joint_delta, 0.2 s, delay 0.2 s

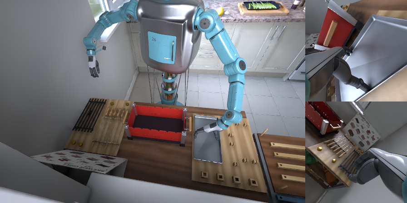R joints -24 70 14 116 72 -49 -7, 378 -401 237, 0 0 -100, 91 42 0, 26, tips 15 26 124, 22 68 126, 4 67 126. L joints 8 47 -16 60 93 -52 -109, 387 461 20, 22 16 -96, -36 93 7, 96, tips 13 7 122, 22 -128 109, 5 -127 110. Torso joints 424. Base. Camera 908 430 921, -53 -37 -76, -49 87 -8

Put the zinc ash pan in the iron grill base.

R499500502500500500500501t500500500i500500500m500500500 L492509498522492504523500t516550454i498475473m501469474 B500500500
